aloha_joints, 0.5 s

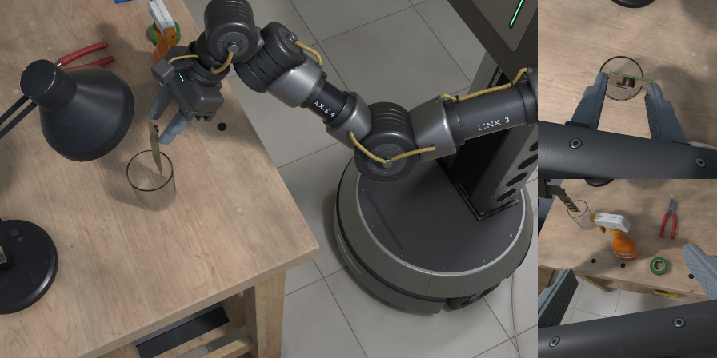R joints 7 123 24 134 -43 11 -39, 458 -339 387, 71 28 -64, 37 -93 -1, 110. L joints 63 -14 -34 74 14 -102 23, 712 -20 210, 61 0 -79, 0 -100 0, 39. Torso joints 728. Camera 818 588 1154, -20 -42 -88, -90 44 0
[1.092, -0.248, -0.598, 1.292, 0.241, -1.788, 0.409, 0.36, 0.121, 2.147, 0.412, 2.332, -0.745, 0.187, -0.688, 1.00, 0.728]

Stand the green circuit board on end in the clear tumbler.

[0.966, -0.210, -0.666, 1.324, 0.254, -1.695, 0.445, 0.29, 0.122, 2.146, 0.412, 2.332, -0.745, 0.187, -0.688, 1.00, 0.728]
